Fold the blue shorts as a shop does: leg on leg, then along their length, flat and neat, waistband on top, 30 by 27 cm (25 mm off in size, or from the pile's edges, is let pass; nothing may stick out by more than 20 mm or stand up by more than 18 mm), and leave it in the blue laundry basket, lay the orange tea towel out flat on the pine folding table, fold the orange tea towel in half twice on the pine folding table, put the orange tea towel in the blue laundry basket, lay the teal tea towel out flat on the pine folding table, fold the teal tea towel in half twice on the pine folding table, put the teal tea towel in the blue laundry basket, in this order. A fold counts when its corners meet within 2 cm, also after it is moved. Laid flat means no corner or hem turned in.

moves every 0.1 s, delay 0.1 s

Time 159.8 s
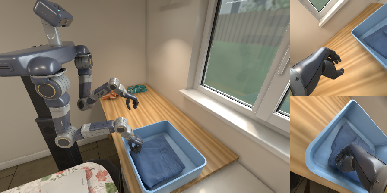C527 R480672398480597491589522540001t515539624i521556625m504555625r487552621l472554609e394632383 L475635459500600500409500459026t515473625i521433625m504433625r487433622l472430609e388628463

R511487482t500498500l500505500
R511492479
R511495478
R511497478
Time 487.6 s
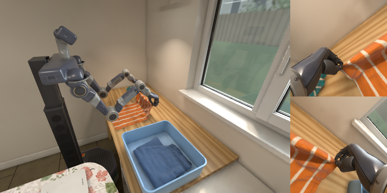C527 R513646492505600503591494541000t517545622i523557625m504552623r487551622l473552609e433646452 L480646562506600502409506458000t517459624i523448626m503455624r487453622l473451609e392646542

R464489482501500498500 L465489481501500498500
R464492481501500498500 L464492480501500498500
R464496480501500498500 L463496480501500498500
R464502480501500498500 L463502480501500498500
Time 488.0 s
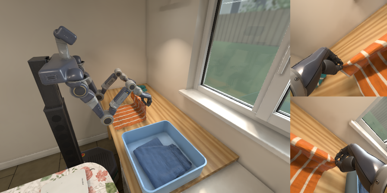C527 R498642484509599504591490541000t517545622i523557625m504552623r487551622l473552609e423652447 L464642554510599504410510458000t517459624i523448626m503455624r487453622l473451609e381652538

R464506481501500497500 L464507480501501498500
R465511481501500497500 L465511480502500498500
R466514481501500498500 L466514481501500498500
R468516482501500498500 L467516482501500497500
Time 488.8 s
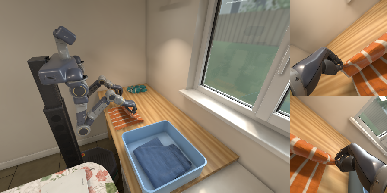C527 R470653469516598508590482541000t517545622i523557625m504552623r487551622l473552609e382655425 L436653539516598508411518459000t517459624i523448626m503455624r487453622l473451609e340656526

R479520488500500499500 L478520488500500499500
R481519490 L481520489500500498500
R483519491500500499500 L483520490
R486519492501500499500 L486519492501500499500
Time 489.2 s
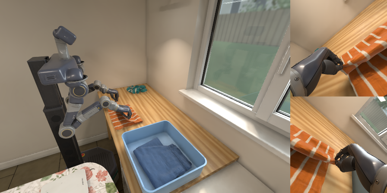C527 R461662465518598508589481541000t517545622i523557625m504552623r487551622l473552609e364647415 L427662534518598508411520459000t517459624i523448626m503455624r487453622l473451609e321649523

R489516494501500499500 L488516494
R493509496 L493509496
hold
hold
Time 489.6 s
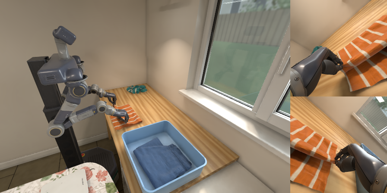C527 R457667463519598509589479540000t517545622i523557625m504552623r487551622l473552609e358642412 L423668532519598509411521459000t517459624i523448626m503455624r487453622l473451609e314646523

hold
hold
hold
R500500500 L500500501
R501500501
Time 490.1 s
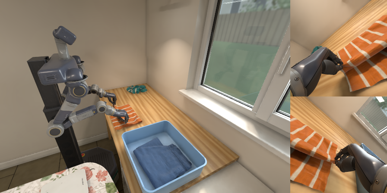C527 R457667463519598509589479540000t517545622i523557625m504552623r487551622l473552609e358642412 L423668532519598509411521459000t517459624i523448626m503455624r487453622l473451609e315646523

hold
R500500500
hold
hold
R503495501 L503495502
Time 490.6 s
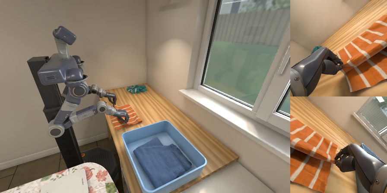C527 R457667463519598509589479540000t517545622i523557625m504552623r487551622l473552609e358642412 L423668532519598509411521459000t517459624i523448626m503455624r487453622l473451609e315646523

R506490503500499500500 L507490504500501501500
R508487505499499501500 L509487505
R510486505 L510486505499501501500
R511484505499499501500 L511485505499502501500
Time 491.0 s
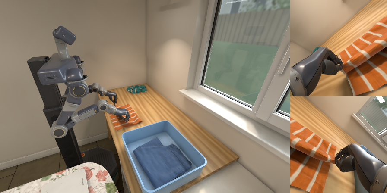C527 R460663464518598508589480541000t517545622i523557625m504552623r487551622l473552609e366648416 L426664534518598508410520460000t517459624i523448626m503455624r487453622l473451609e323650524

R511484505 L511484506
R511483506500499502500 L512483507500501501500
R512483507500499502500 L513482508499501501500
R514482507499499501500 L514482508499502501500
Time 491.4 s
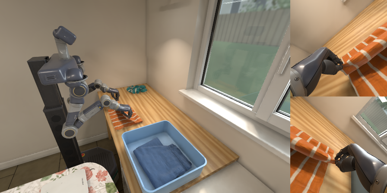C527 R465656467516598508589482543000t517545622i523557625m504552623r487551622l473552609e379654423 L431656537517598507409518462000t517459624i523448626m503455624r487453622l473451609e337655526

R515482508499499501500 L515482509500502502500
R516481509499499502500 L516481509500501502500
R516480509 L517479509499500502500
R517477509499500501500 L518477510
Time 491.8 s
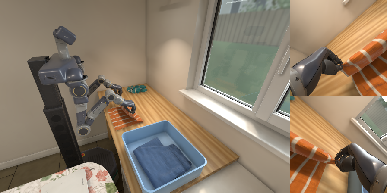C527 R472648471513599507588485544000t517545622i523557625m504552623r487551622l473552609e398657434 L439648540514599506408515464000t517459624i523448626m503455624r487453622l473451609e356657530

R517476510499500502500 L518477511499500501500
R518476511499500502500 L518477511499500502500
R519478512499500502500 L519478512499500502500
R520483512499500502500 L521482512499500502500
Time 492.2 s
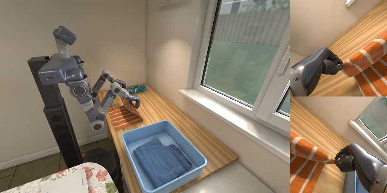C527 R481638475510599505589488545000t517545622i523557625m504552623r487551622l473552609e418654444 L447638545511599504408512463000t517459624i523448626m503455624r487453622l473451609e376654536

R522488512499500502500 L522487513499500502500
R525495514499500502500 L525495515499500502500
R527502516499500502500 L528502517499500502500
R524508515499500501500 L525508515
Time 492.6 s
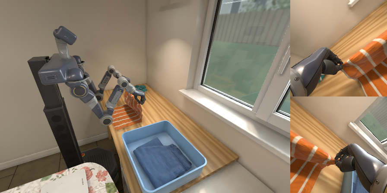C527 R492634481506600504589493545000t517545622i523557625m504552623r487551622l473552609e429649450 L458635551507600503407507463000t517458624i523448626m503455624r487453622l473451609e388648540

R517512511 L518513511500500501500
R502518502 L502519502501500499500
R488523494501500497500 L488523494501500497500
R481524489502500496500 L480524489501500496500
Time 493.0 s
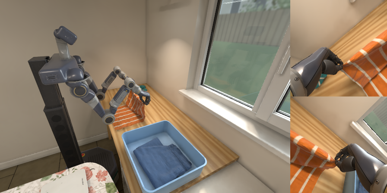C527 R497641484506600503589494545000t517545622i523557625m504552623r487551622l473552609e424651448 L464642555506600503407507463000t517458624i523448626m503455624r487453622l473451609e383651539

R478523487502500496500 L477522487502500496500
R478521487502500497500 L477521487502500496500
R479519488502500497500 L478519487501500497500
R479517488 L477517487501500498500
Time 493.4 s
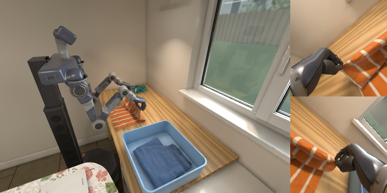C527 R489650480511599505589488545000t517545622i523557625m504552623r487551622l473552609e411656441 L455651550512599505408513464000t517458624i523448626m503455624r487453622l473451609e369656534

R478516487501500498500 L477516486501500498500
R477515487501500498500 L477516486501500498500
R478516487501500498500 L477516487501500498500
R479516488501500497500 L478516488501500497500
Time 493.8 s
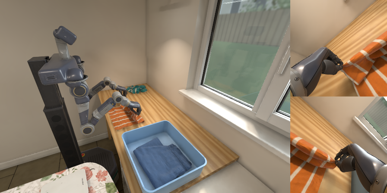C527 R478658474515599507588484544000t517545622i523557625m504552623r487551622l473552609e389657429 L444659544515599506408517464000t517458624i523448626m503455624r487453622l473451609e346657527

R480516489502500497500 L480516488501500497500
R481515490502500498500 L481515489501500498500
R482514489501500498500 L481515489501500498500
R482514490501500498500 L482515489501500497500
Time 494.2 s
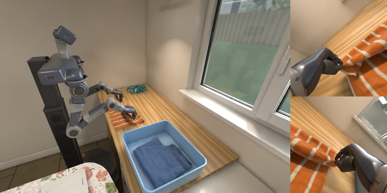C527 R470666469518598510587479544000t517545622i523557625m504552623r487551622l473552609e373652420 L436666539519598508409521464000t517459624i523448626m503455624r487453622l473451609e329653523

R482513490501500498500 L482513490501500497500
R483512491501500498500 L483512491
R484512491501500498500 L484511491501500498500
R485511492501500498500 L485511491
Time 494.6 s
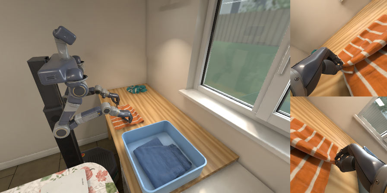C527 R463671466521597511587476544000t517545622i523557625m504552623r487551622l473552609e363646415 L429671535522597509410524464000t517459624i523448626m503455624r487453622l473451609e318648521

R486509492501500498500 L486510492500500498500
R487508493 L487508494500500498500
R489507494501500499500 L488507494501500499500
R493504497 L493504496
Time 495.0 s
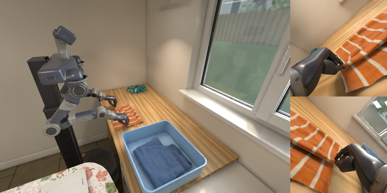C527 R457675462524596512586473543000t517545622i523557625m504552623r487551622l473552609e354638410 L423675532525596510411527465000t517458624i523448626m503455624r487453622l473451609e308641518

Li496520491m501503498
R500500500
hold
Lt503472486
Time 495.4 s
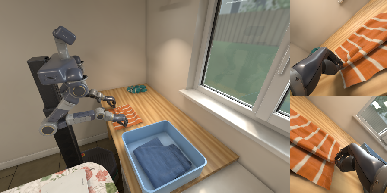C527 R455676462524596513586472543000t517545622i523557625m504552623r487551622l473552609e351636408 L421676531525596510411528465000t516457624i522447626m505458623r487453622l473451609e306639518

hold
hold
R497501498500500499500 L497502499500501499500
R494503497 L494504498500502498500
R491505496501499499500 L491505498501502498500
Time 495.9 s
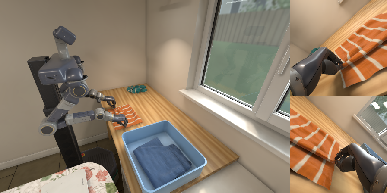C527 R454677461525596513586472543000t517545622i523557625m504552623r487551622l473552609e350634408 L420677531527596510410529466000t516457624i522447627m505458623r487453622l473451609e304637517

R490505495501499498500 L489505497501503498500
R490505495501499497500 L489505496501502498500
R490505495 L490505496501502497500
R491505495501500498500 L491504497501501497500
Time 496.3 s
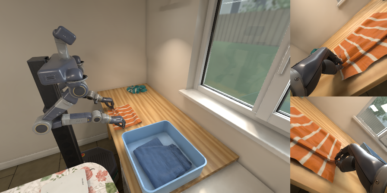C527 R450679459528595515584468544000t517546622i523557625m504552623r487551622l473552609e346628404 L416679529531595511410533470000t516456624i522447627m505458623r487453622l473451609e299631515

R492503496501500497500 L492503498
R495501498 L495502498500500499500
hold
L500501500
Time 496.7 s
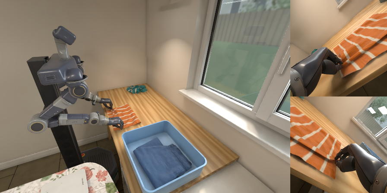C527 R448680458531594516583466544000t517545622i523557625m504552623r487551622l473552609e344625402 L414680528533594511411535470000t516456624i522447627m505458623r487453622l473451609e297627512

hold
hold
hold
R500500500499500502500t501517492i497485495m501498499r500501500l499502500 L500500501499500502500t503477488i497518492m500501499r500498500l499498500
R499500500499500504500t500502498i497496498m501505501r500508501l500506500 L499500500499500504500t501494496i499501499m500494500r500490501l499492501
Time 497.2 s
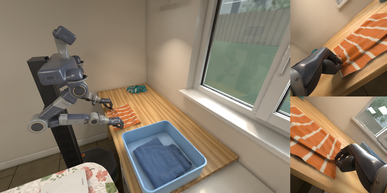C527 R448680458529594515584467544000t517545622i523557626m504553623r487551622l473552609e344625402 L414680528532594510411533470000t516456624i524447627m505458623r487452622l473450609e297628513

R499500499498500504500t499485502i498508499m500512501r500512500l499514500 L499499500499500504500t499514501i498490500m499478503r500485500l498484501
R500499499498500504500t499479503i499512500m500515502r500517500l500517500 L499499500498500504500t500520502i494488499m499477504r500484500l500483500
R500499499498500504500t500477503i499512500m500515501r500511499 L499498500498500504500t500525503i497485499m500482503r501490499l500489499
R499499499498500504500t499488501i499508500m500509501r500507500l501507500 L499498500499500505500t499513501i497488498m500488500r500491500l501494499
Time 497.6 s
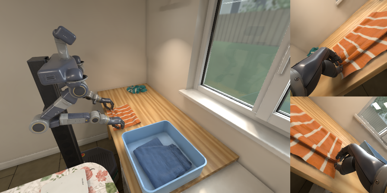C527 R447680458523596513585474545026t515527624i521568625m504567625r487567622l472569609e345627403 L413680528526596508409527469021t516472624i522435626m504436626r487436622l472433610e298630517

R499498499497500504500t500497500i500502500m500503500 L499498500499500505500t499504500i498492499m500495499l501495499
R499498499497500504500m500499500l500501500 L499498500498500504500i500499500m500497500r500496500l501496500
R499498499498500504500i500498500 L499498500498500504500
R499498499498500504500 L499497500499500504500i501503500
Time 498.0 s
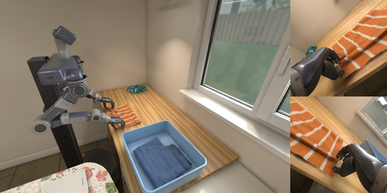C527 R446679457518598509587480546032t515524624i521571625m504570625r487569622l473572609e346628404 L412679528520598506407521469032t515476624i520428625m504431625r487430622l473429609e299632520

R499497499498500504500 L498496501499500504500
R499496499498500504500i500499500 L498495501498500505500i500502500
R499494499498500504500 L498494501498500505500
R499493499498500503500i500499500 L498493500499500504500
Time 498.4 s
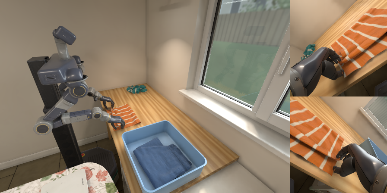C527 R446677456511599506588487546031t515524624i521570625m504569625r487569622l472572609e348632405 L411677528512599504406513468030t515476624i521431625m504431625r488430622l473428609e302636522

R499495499499500502500i500499500 L498496500
R500498499
hold
hold
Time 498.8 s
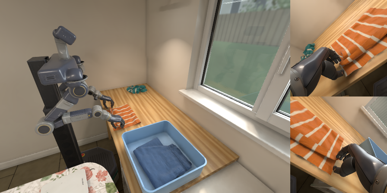C527 R445676456509599505588489546030t515524624i521569625m504569625r487569622l472572609e349632406 L411676528510599504406511468030t515476624i521431625m504431625r488430622l473428609e303636522

hold
Ri500501500
hold
hold
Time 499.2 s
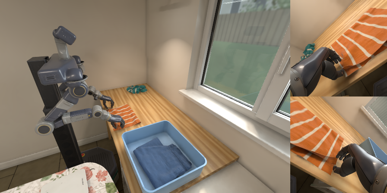C527 R445676456509599505588489546031t515524624i521570625m504569625r487569622l472572609e349632406 L411676528510599504406511468030t515476624i521431625m504431625r488430622l473428609e303636522

hold
R500494501499500502500t500498500i500502500m500503500r500503500l500502500 L500498499499499502500t500498500i500502500m500502500r500502500l500501500
R501489502498501504500t500490500i500510500m500511500r500511500l500511500 L499497498499499503500t501496500m500501500r500506500l500505500
R502489502497502504500t500483500i500517500m500518500r500518500l501516500 L499498498499499503500t501487497i500506499m500504499
R502492503497501505500t500485500i500515500 L499499498499499503500t500498500i500501500m500501500l500504500
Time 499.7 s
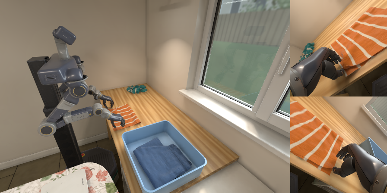C527 R446673456505600503589494545049t515516624i521579626m504579625r487579622l472582610e352637408 L410675528507600503406507467023t515471624i521434625m504432625r488435622l472432609e305638522

R502495505495501508500 L499501497499499503500t501490498i500506499m500504499r500501500
R503496506493502510500l500503499 L499502496499499503500t500503501i500501500m500502500
R504497506492502510500 L500503497499499502500t500496499i500503499
R503499506492502510500 L500504497499499502500t499505501i500499500
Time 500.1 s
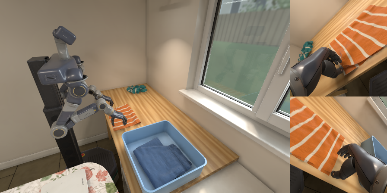C527 R447671458492599494590510543066t515506624i521587625m504587625r487588622l473589609e366648415 L410676526503600501406503465016t516467623i521437625m504436625r488436622l472433609e307640522

R501501503 L499504498i500499501
R500503500499500502500 L500503499
R498507499 L499503499
R498511500 L499503499500500501500
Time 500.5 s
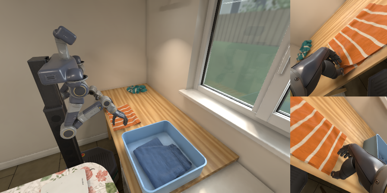C527 R447672459486598490590517541066t515506624i521587625m504587625r487588622l473590609e371651417 L410678526502600501406502465019t515470624i521436626m504436625r488436622l472433609e307640521

R498514500500500500500 L499503499
R499514499 L500502499
R499509499
hold
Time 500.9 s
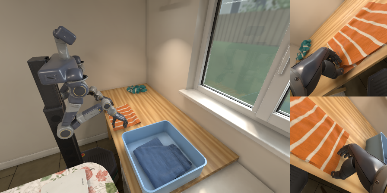C527 R446678459486598490589517541066t515506624i521587625m504587625r487588622l473590609e368649416 L410679525500600501406501465020t515470624i521436626m504436625r488436622l472433609e308641521

L500500500
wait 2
R500497500 L499500500t500496500i500505499m500503500r500504500l500505500
R501493500501500499500 Li500506499m500504500r500505500
R501491500501499499500 L498500499t500496500i500505500m500504500r500505500l500506500
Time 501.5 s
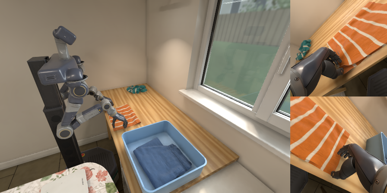C527 R446677459486599490590517541066t515506624i521587625m504587625r487588622l473590609e368649416 L410679525500600501406501465016t515469624i521439625m504437625r488438622l472436609e308641521

R501492499501499499500 Lt500496500i500503500m500504500r500505500l500506500
R501492499502499499500 Li500504500m500504500r500505500l500506500
R501492499 L499500499t500496500i500505500m500504500r500505500l500506500
R501492499501500499500 L498500499t500496500m500505500r500505500l500506500
